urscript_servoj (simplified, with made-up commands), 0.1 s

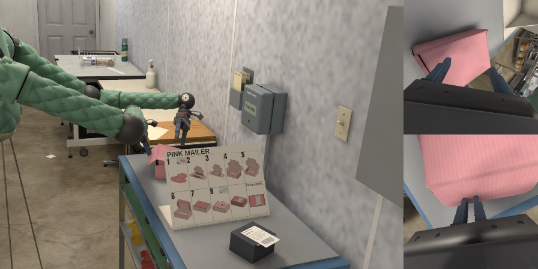R joints 65 -1 -95 82 43 -85 99, 724 275 91, 38 -8 -92, -19 -98 0, 14. L joints 48 33 -43 70 90 -95 -10, 872 249 161, -26 -58 -77, -47 -62 63, 85. Torso joints 859. Base. Camera 402 -1733 893, 27 91 -33, 96 -26 6
right: servoj([1.1353, -0.0092, -1.6664, 1.4236, 0.7434, -1.4791, 1.7289])
right: rq_move(222)
left: servoj([0.8383, 0.5718, -0.7516, 1.2153, 1.5719, -1.6638, -0.1809])
left: rq_move(57)
set_torso([0.859])
set_base([0.000, 0.000, 0.0000])

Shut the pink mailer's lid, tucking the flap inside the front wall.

right: servoj([1.1549, -0.0110, -1.6865, 1.4664, 0.6748, -1.5206, 1.7843])
left: servoj([0.8810, 0.4972, -0.7609, 1.0562, 1.5839, -1.6942, -0.4181])
set_base([0.000, 0.000, -0.0001])
